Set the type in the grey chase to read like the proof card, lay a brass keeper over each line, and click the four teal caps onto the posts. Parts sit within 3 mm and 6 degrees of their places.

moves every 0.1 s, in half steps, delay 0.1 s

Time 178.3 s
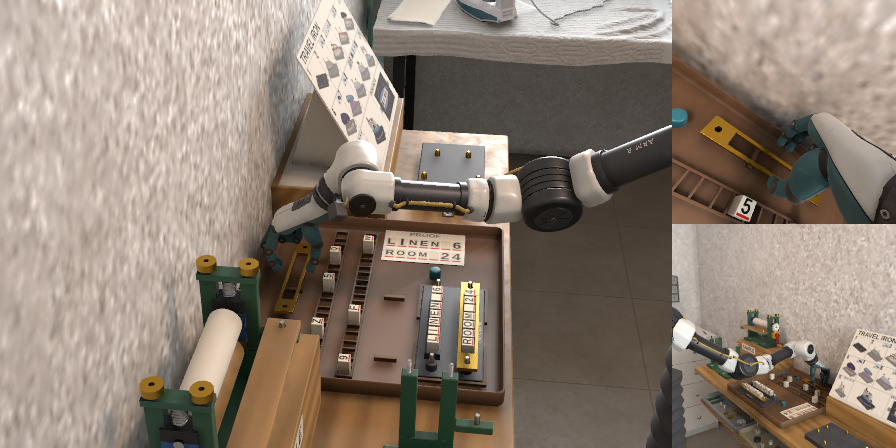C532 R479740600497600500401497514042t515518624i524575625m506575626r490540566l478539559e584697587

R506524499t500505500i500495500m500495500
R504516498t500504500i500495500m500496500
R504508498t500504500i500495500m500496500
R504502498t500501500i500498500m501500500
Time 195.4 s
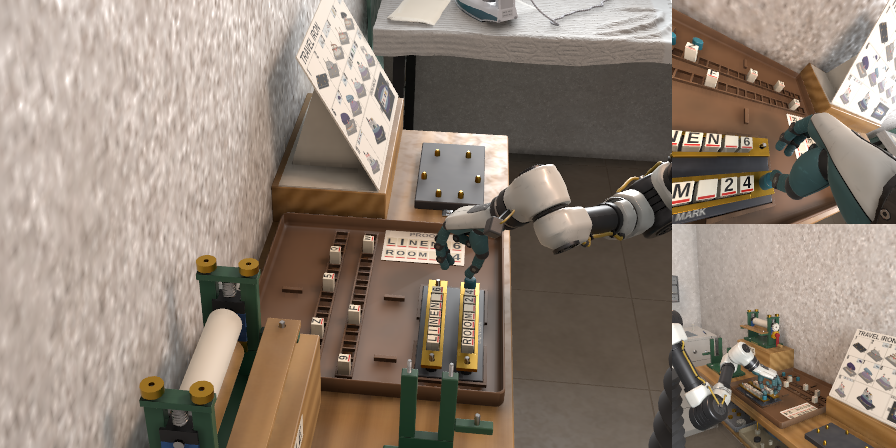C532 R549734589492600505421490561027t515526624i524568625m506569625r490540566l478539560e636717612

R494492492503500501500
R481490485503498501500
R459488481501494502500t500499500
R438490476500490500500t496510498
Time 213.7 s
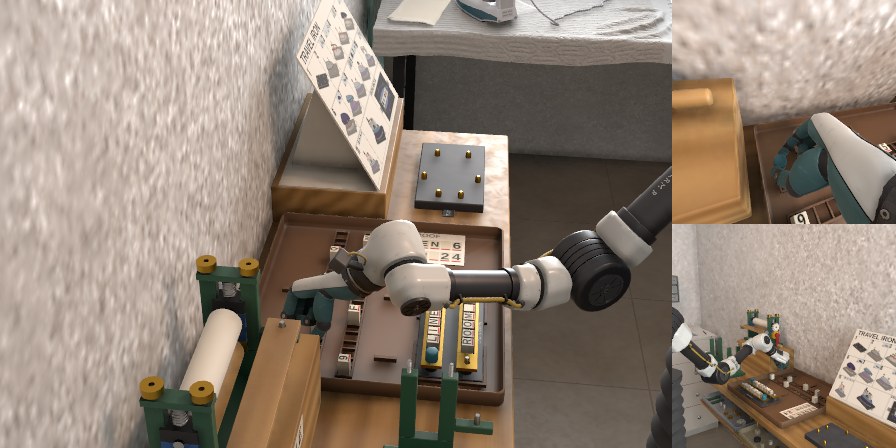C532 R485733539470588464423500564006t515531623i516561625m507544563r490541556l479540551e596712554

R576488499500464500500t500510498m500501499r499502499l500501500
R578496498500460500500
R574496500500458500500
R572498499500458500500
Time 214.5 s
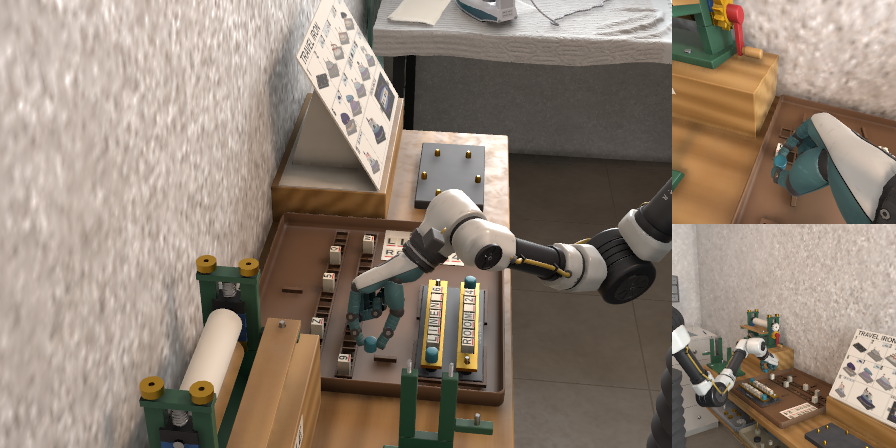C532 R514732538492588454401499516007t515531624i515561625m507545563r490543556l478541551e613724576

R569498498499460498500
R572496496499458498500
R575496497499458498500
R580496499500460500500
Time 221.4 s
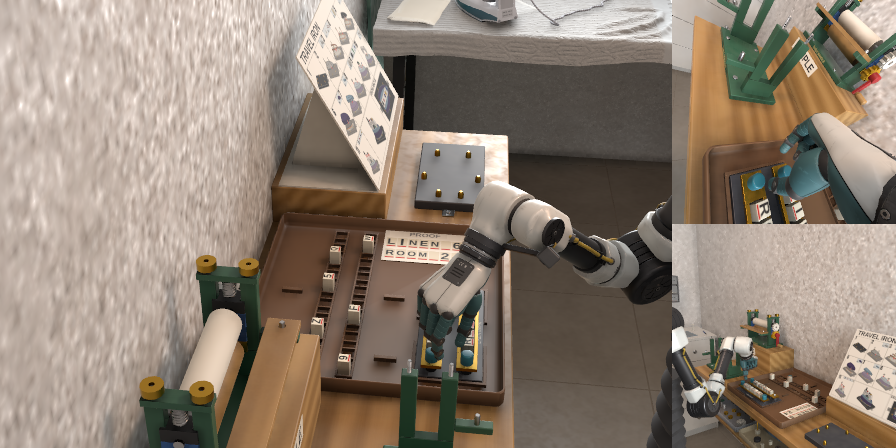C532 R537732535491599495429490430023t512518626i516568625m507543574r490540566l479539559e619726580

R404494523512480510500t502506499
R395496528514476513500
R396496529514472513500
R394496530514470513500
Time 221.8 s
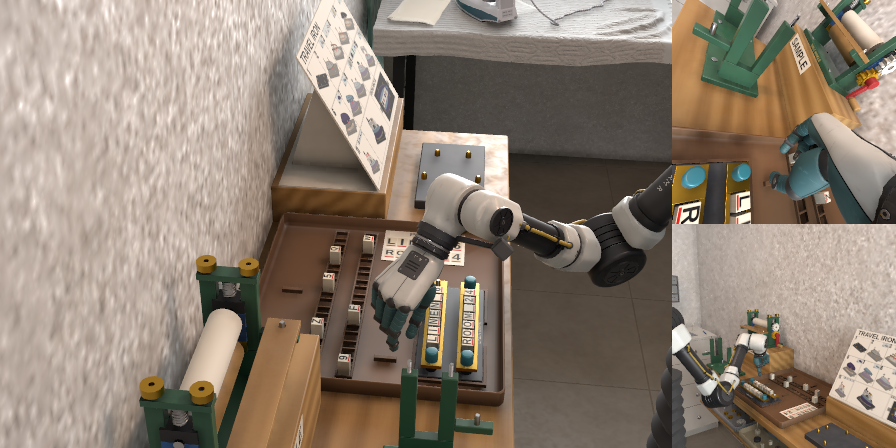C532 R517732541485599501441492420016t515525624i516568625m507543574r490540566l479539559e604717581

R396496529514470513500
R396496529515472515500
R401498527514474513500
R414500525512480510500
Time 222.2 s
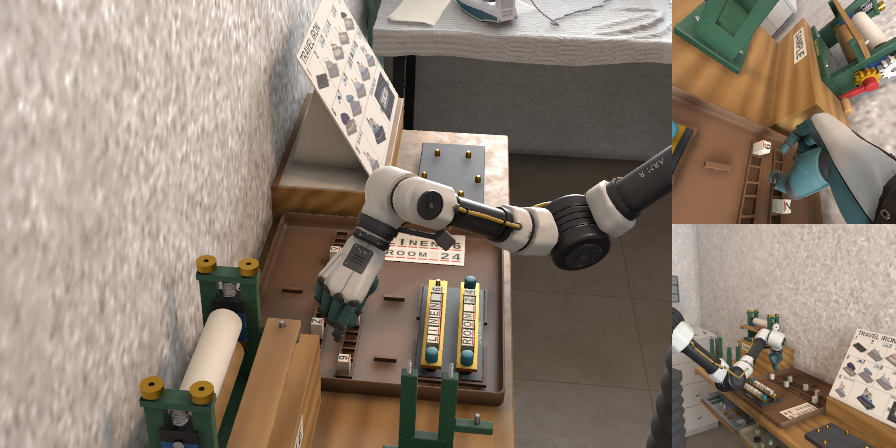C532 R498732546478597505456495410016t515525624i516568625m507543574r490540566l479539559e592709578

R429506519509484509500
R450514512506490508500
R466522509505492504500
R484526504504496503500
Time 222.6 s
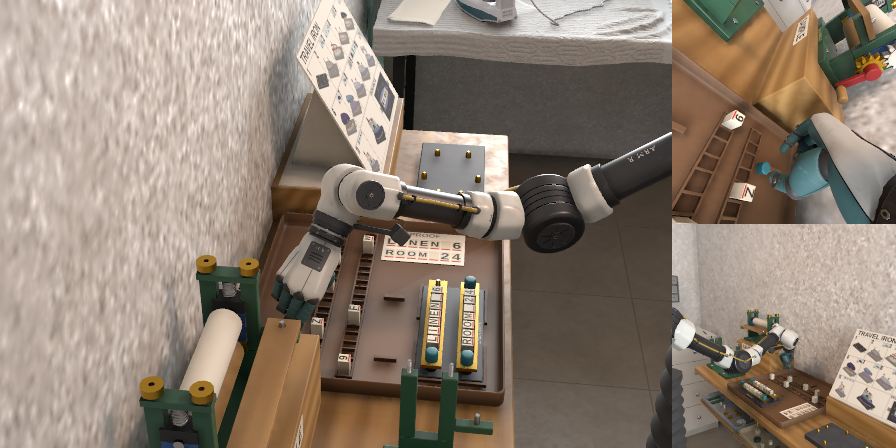C532 R482734551472595509468499405016t515525624i516568625m507543574r490540566l479539559e579694570

R494526501
R502518499
hold
R504498500
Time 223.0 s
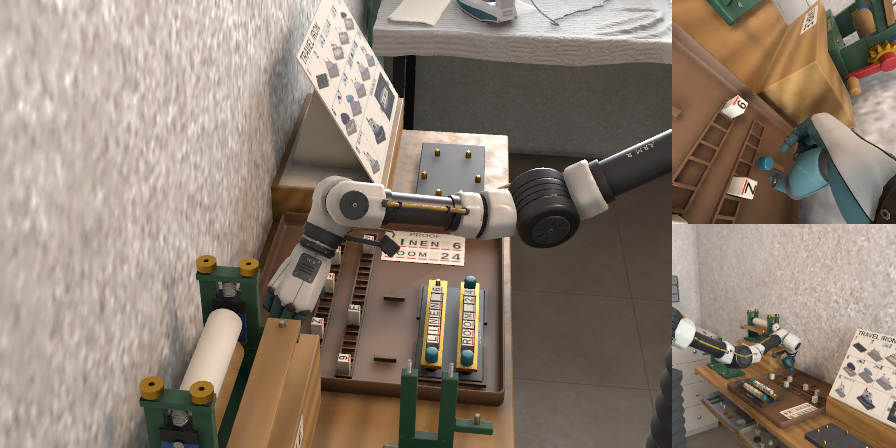C532 R480739551471595509469500405016t515525624i516568625m507543574r490540566l479539559e578693569

hold
hold
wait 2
R506494499
hold
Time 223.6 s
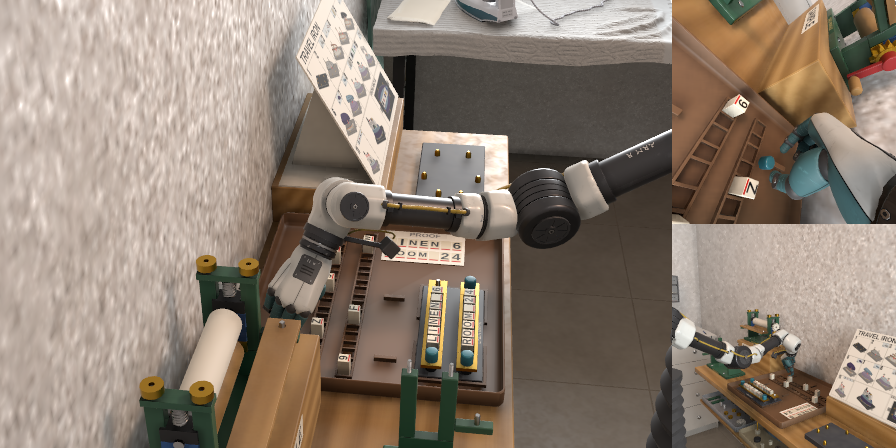C532 R480739551471595509469500405016t515525624i516568625m507543574r490540566l479539559e578694569

hold
hold
R504512500t500505500i499497500
R505528502
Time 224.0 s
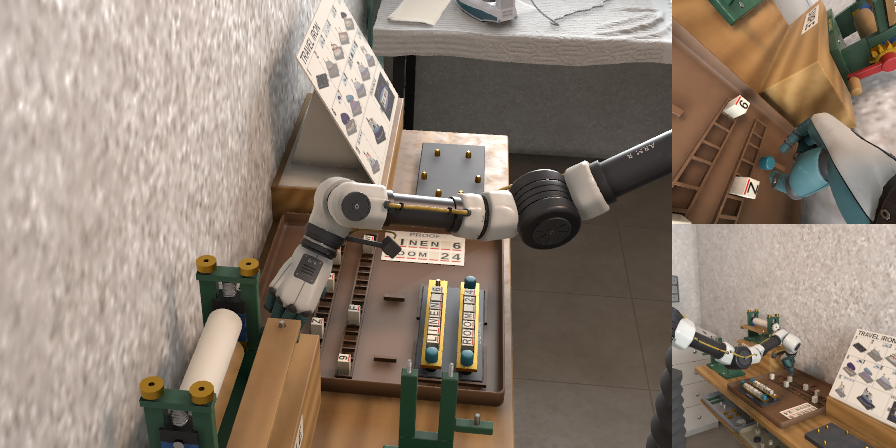C532 R480739551471595509469500405015t515525624i515568625m507543574r490540566l479539559e578694570

R507528501t500505500i500497500
R504514500t500504500i500496500
Rt500504500i500496500
R504498498t500505500i500496500
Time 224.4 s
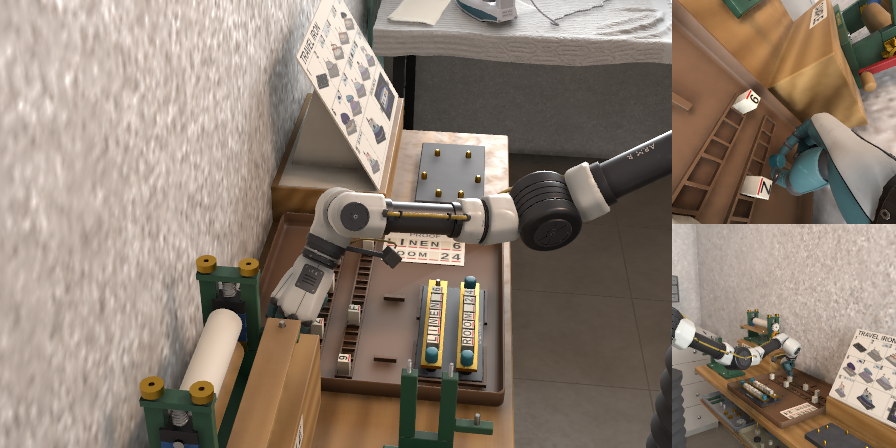C532 R480745552471595509469500405007t515532625i515564625m507543574r490540566l479539559e579694569

Rt501503499i501498499
Rt501507498i501493498m500500498r500500498l500500499
Rt502511496i502489497m500500497r500500497l501500497
Rm500500497r500500497
Rt501511497i501489497m500500497r500500497l501501497
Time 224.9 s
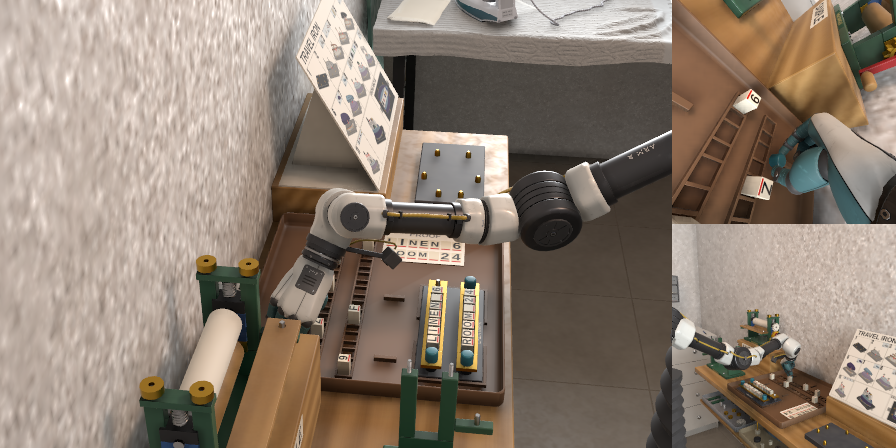C532 R480745552471595509469500405005t515533624i515563625m507543572r490540564l479539558e579694569

R504486500i501489497m500500497r500500497
R504466500500502500500m500500497r500500497l500500498
R508450503500506500500m500500497r500500497l500500498
R517444507500512500500
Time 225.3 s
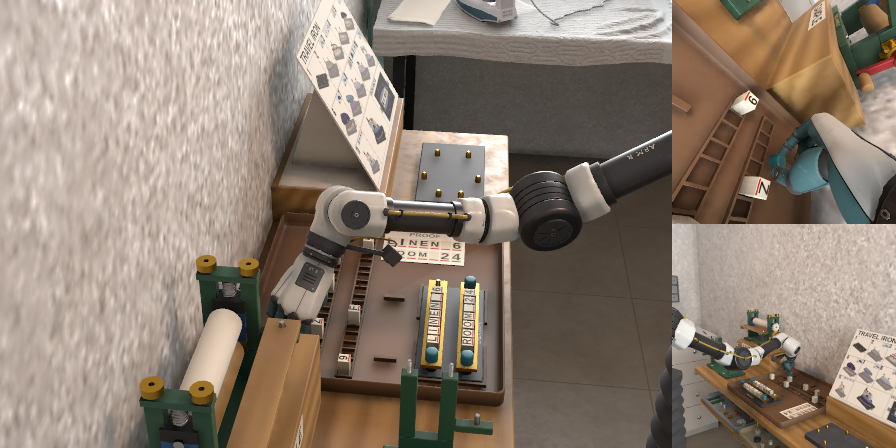C532 R481741552471595510468500405005t515533624i515563625m507544568r490540560l479540554e579695570

R531452516500520500500m500500497r500501497l500501498
R542460521500526500500
R552474527500532500500
R559484530500536500500m500501498r500501499l500501499
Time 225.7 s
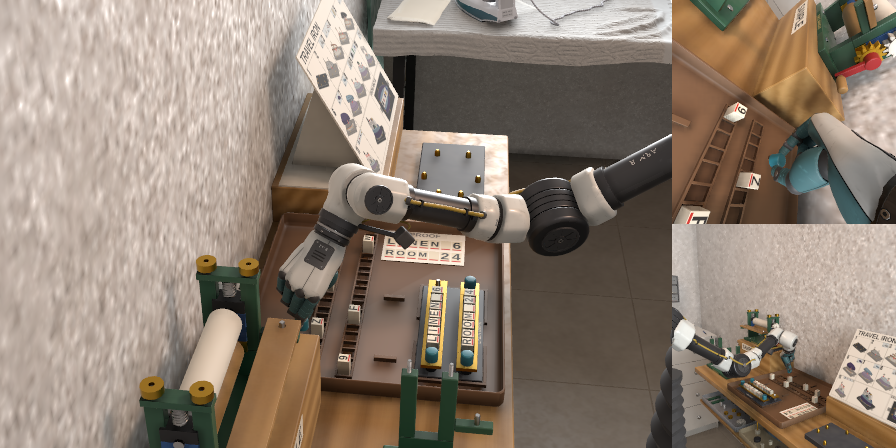C532 R485733555472595513458500409005t515533624i515563625m507544565r490541557l478540552e584701575

R562494533500538500500
R561496531500540500500
R559498530500540500500r499501499
R555498528500540500500
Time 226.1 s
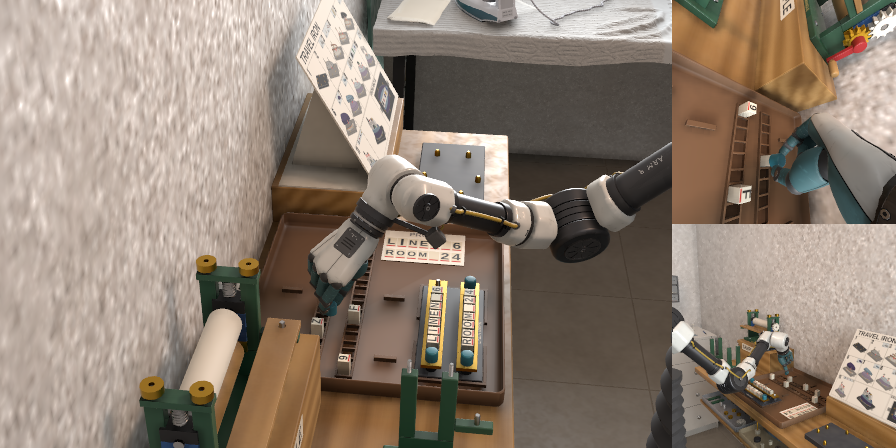C532 R498732562477595520433499426006t515533624i515563625m507545563r490542557l478541551e599713586

R553498529502540499500
R553496529502542499500
R553496529500542500500
R552496527499540498500
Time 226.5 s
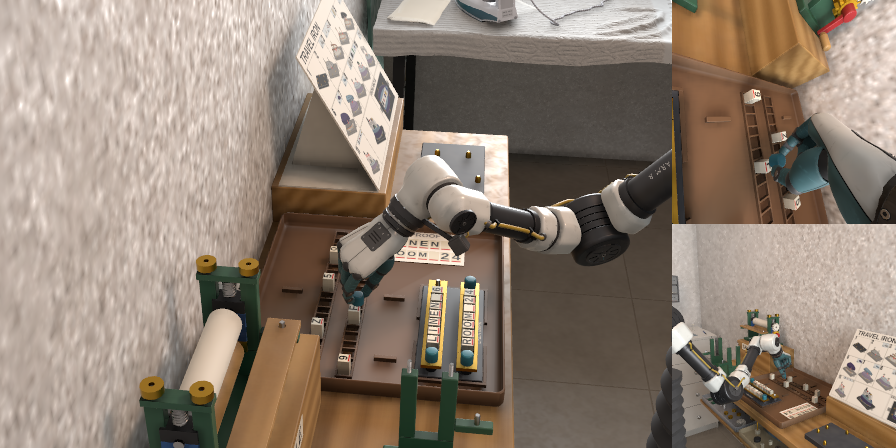C532 R508732568482595526417500444006t515533624i515563625m507545563r490542556l478541551e605716589

R553496529499540498500
R554498530502540499500
R557498531502540499500
R559498530502540499500
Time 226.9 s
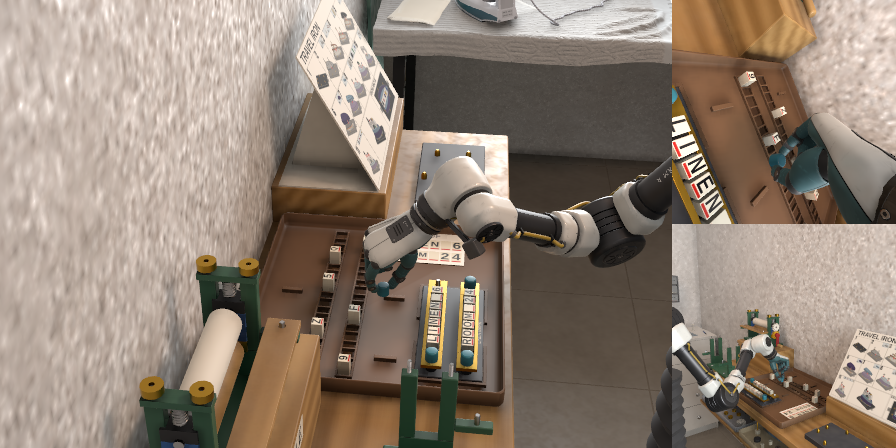C532 R520732575491595530404500472006t515533624i515563625m507545563r490542556l478541551e615720593

R562496533500540500500
R567498537500542500500
R567498537502538499500
R561500534502530499500
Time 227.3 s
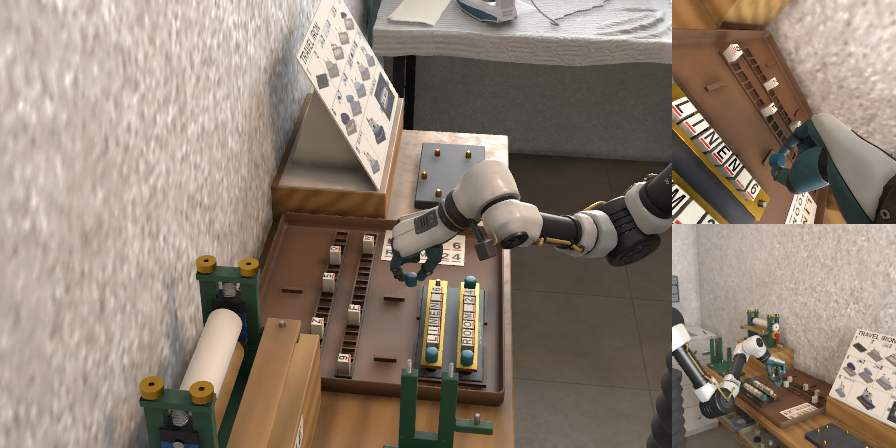C532 R531732581498595530400499496006t515533624i515563625m507545563r490542556l478541551e621721597

R548504527501522497500
R531510516499512498500
R514510506500506500500
R504506500
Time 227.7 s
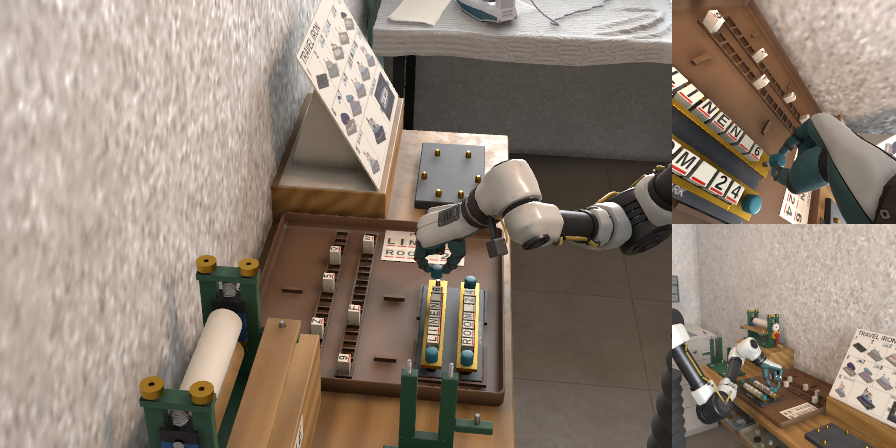C532 R541733587504595530401500513006t515533624i515563625m507545563r490542556l478541551e627720603

R502500499
hold
hold
hold
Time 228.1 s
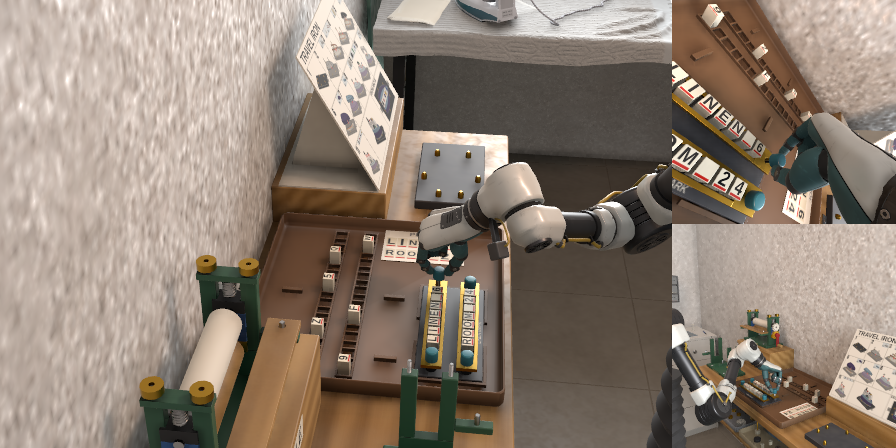C532 R541734587504595530401500514006t515533624i515563625m507545563r490542556l478541551e628720604

hold
R500498496
R498498496
R498498496
hold
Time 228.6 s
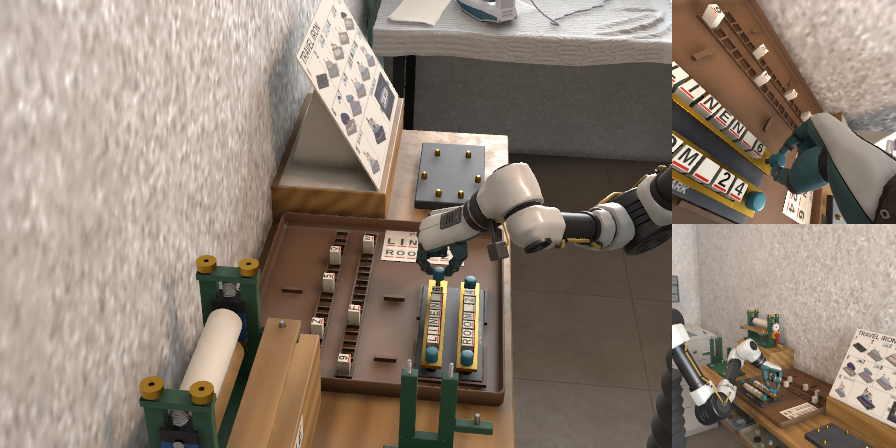C532 R541734587504595531401500514006t515533624i515563625m507545563r490542556l478541551e628721603

hold
R501498497
R503500496
R504502498
R504504498
R501506497
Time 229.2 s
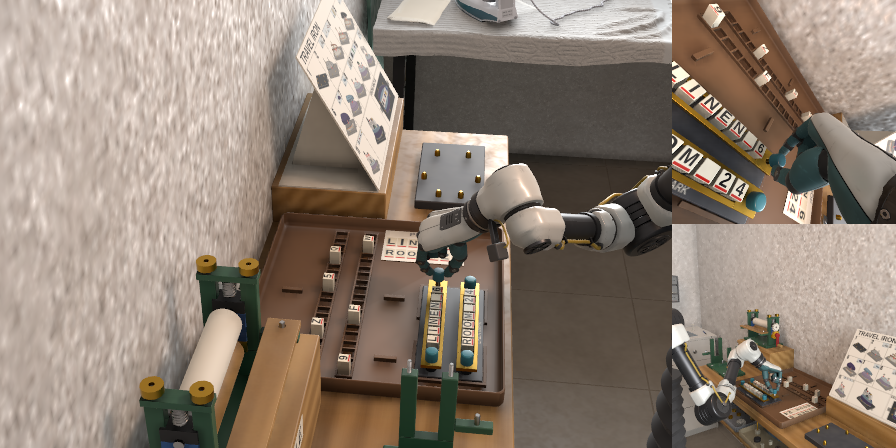C532 R541735587504595531401500514006t515533624i515563625m507545563r490542556l478541551e628721603

R501508497
R501508497
R501508497
R501506497
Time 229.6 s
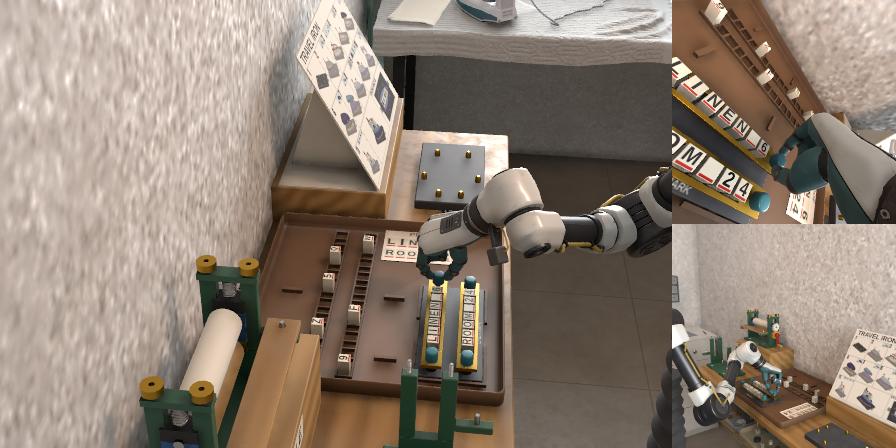C532 R541737587504595531401500514006t515533624i515563625m507545563r490542556l478541551e629721602

R501504497
hold
hold
R501498497
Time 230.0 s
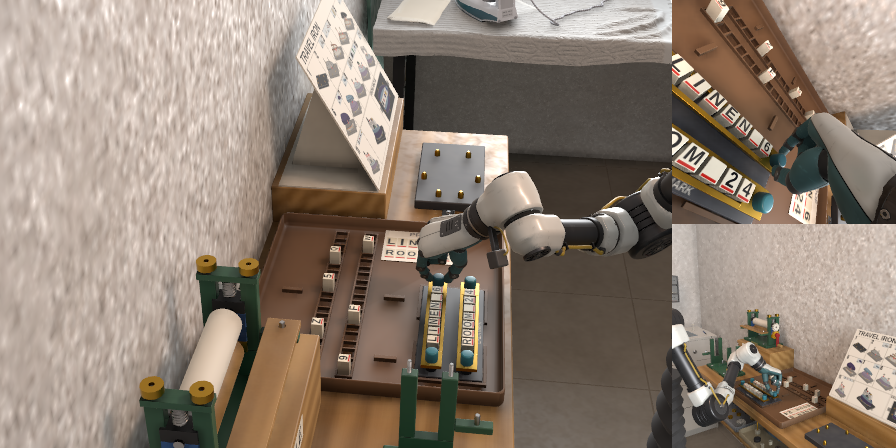C532 R541738587504595531401500514006t515533624i515563625m507545563r490542556l478541551e630722602

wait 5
R501496497t500506498i501493498
R501494497t500501500i500499500
R500488500496502502500t500498500i500502500
R500480500489506506500t500496500i500503500
R499472503483510511500t500493500i500505500m500500502r500499501l500499501
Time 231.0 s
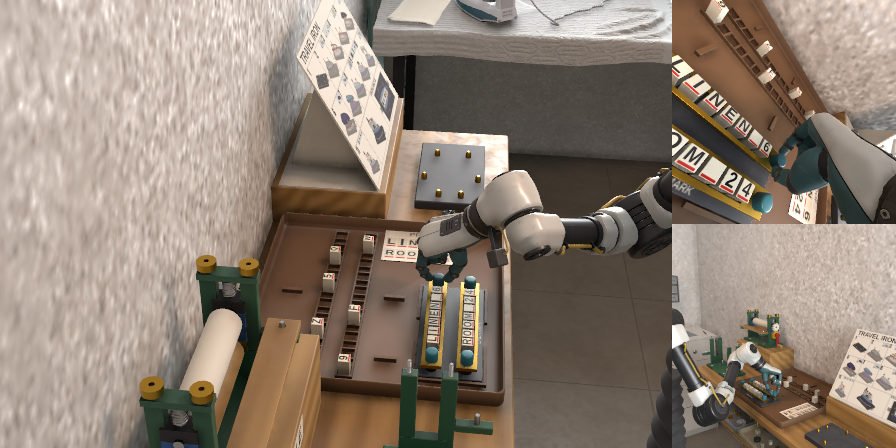C532 R541737587504595530401499514008t514532624i515565626m507545563r490542556l478541551e629721603

R497472504478512514500m500499506r501497503l500499504
R485478510474514516500i500501500r500499506l500499503
R475486513473516517500m499500506r500500505l501499506
R474494511475514513500t501500500m499500506r500500503l501499504
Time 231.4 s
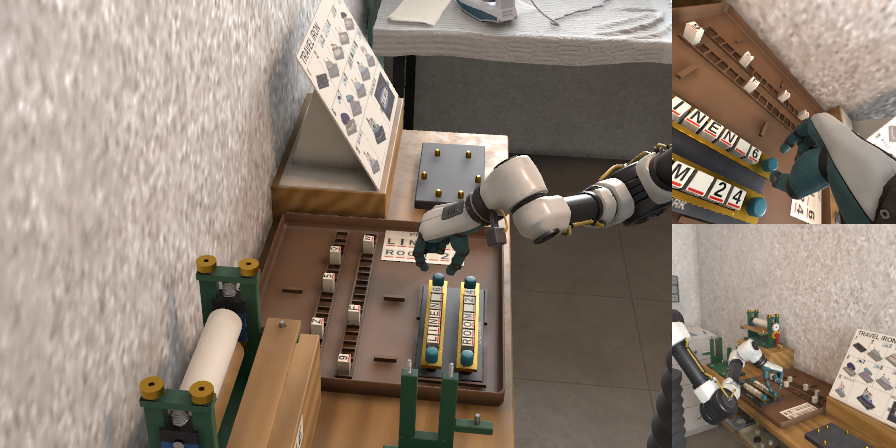C532 R539733588496599514403493524016t514525624i515569626m507543568r490540561l478540555e628707622

R483502507480510510500r500500502l501499504
R491508500489506506500r500500502
R496514497r500500502
R498516496m500500501r500500502
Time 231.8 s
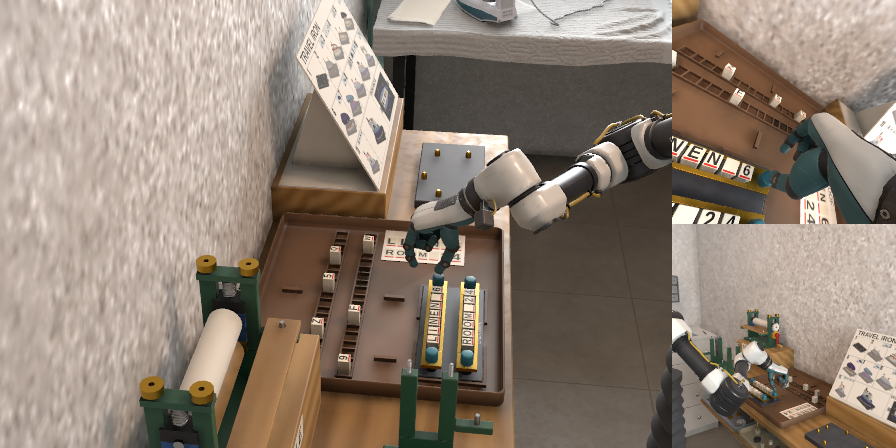C532 R535734589491600503405490531016t515526624i515569626m506543573r490540564l479539559e628702627

R500520500
R498526501500500500500r500500501
R498532501t501498501
R499532503
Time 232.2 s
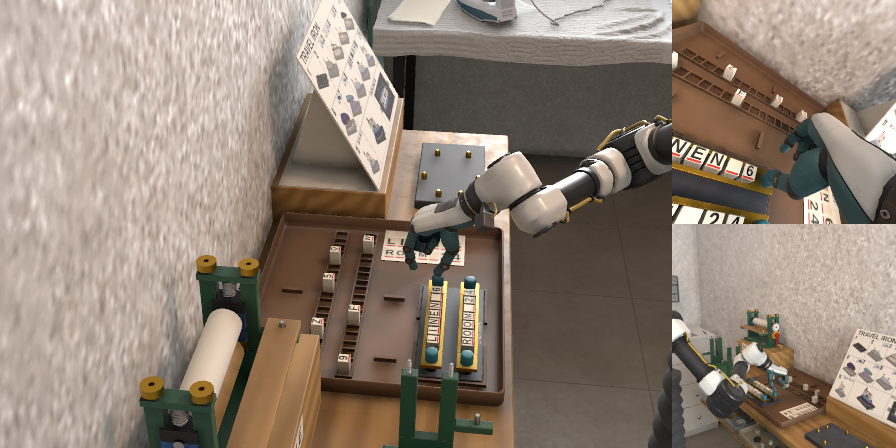C532 R536734589490599503405489530014t514527624i515569626m506543574r490540566l479539560e629703626

Rt503497502
hold
Rt504495502
hold
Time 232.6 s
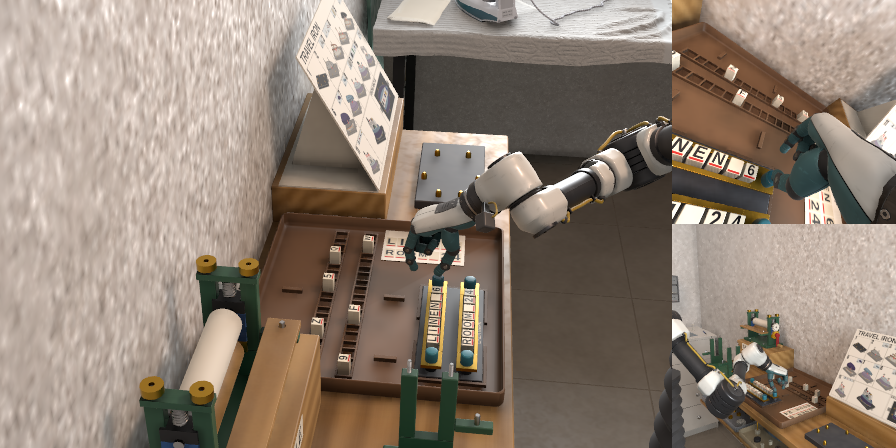C532 R536734588490600502405490530014t513527624i515569626m506543574r490540566l479539560e628703626

R498526505t505481501i500512500
R500518504t506474501i500515500
R501508502t506472500
R504500498t506471500
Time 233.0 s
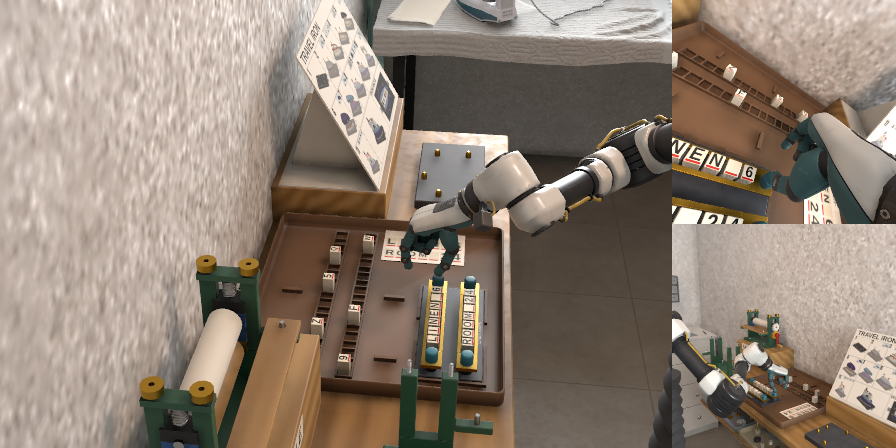C532 R535734589491600502405490530023t514523623i515579626m506543574r490540566l479539560e628702627

R507486496t505472499i500502500
R504464495t500490499
R498450496t496509501
R492452497501500497500t496513501
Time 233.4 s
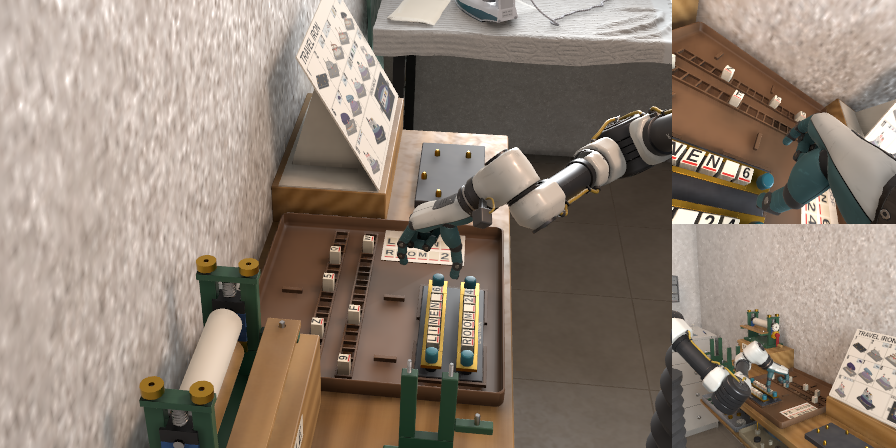C532 R535730589490599503405490531052t519497623i515584626m506543574r490540566l479539560e625693633

R487458498499500494500t497510501
R485458497499500494500t499505500e453382536
R475458500499500494500e467450510
R467460501498500492500e478552466
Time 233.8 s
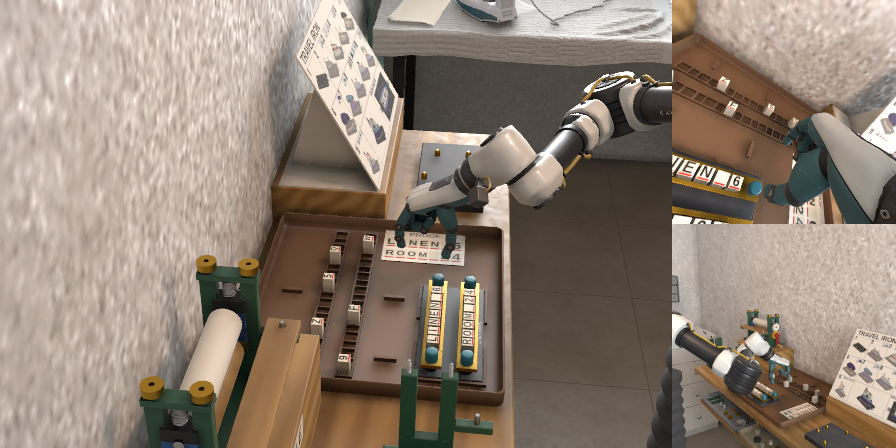C532 R533722590494600502405493531040t515509625i515584626m506543574r490540566l479539560e617676638

R459468499495502491500e480616431
R451474496496500493500
R455484496499500494500
R473492496
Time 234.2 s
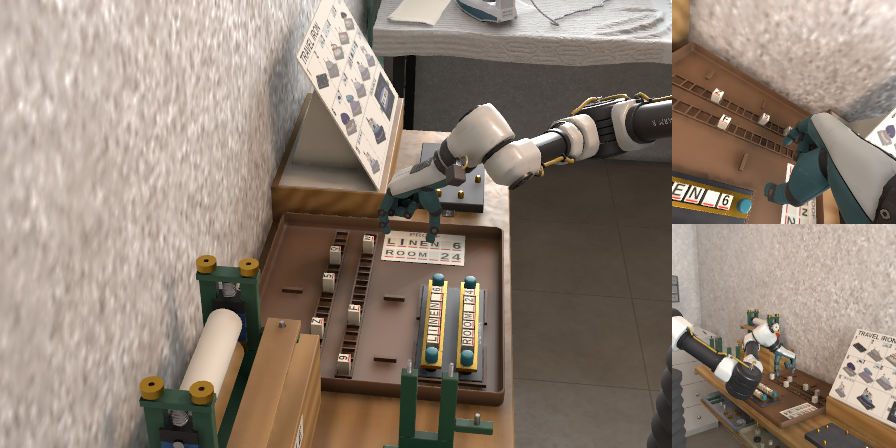C532 R526717590499600500405499531039t515509624i515584626m506543574r490540566l479539560e614693627

hold
hold
hold
hold
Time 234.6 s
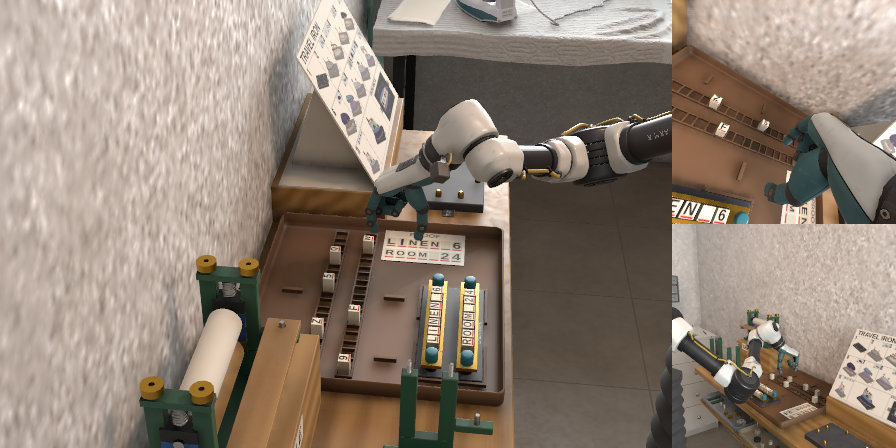C532 R522716590500600500405500531039t515509624i515584626m506543574r490540566l479539560e610699621

hold
hold
hold
hold
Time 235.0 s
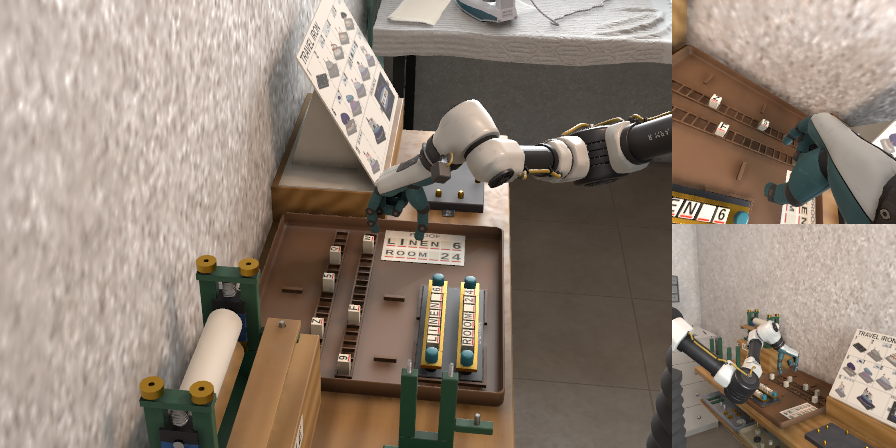C532 R522716590500600500405500531039t515509624i515584626m506543574r490540566l479539560e610699621

hold
hold
hold
hold
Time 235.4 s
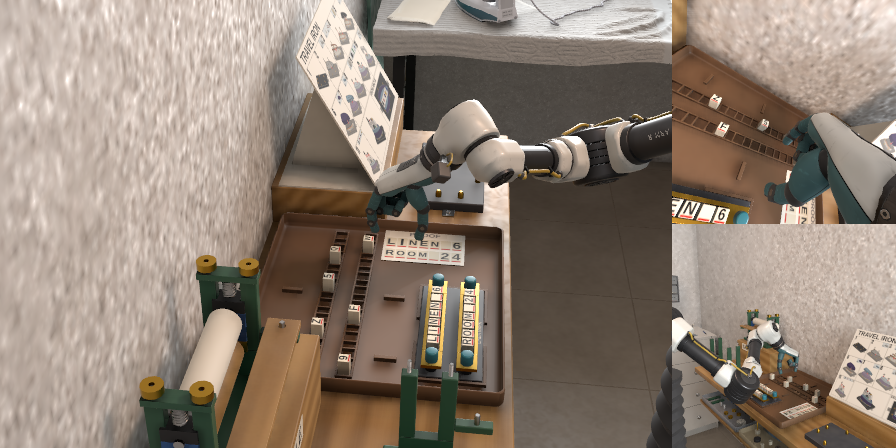C532 R523716590500600500405500531039t515509624i515584626m506543574r490540566l479539560e610699621

done
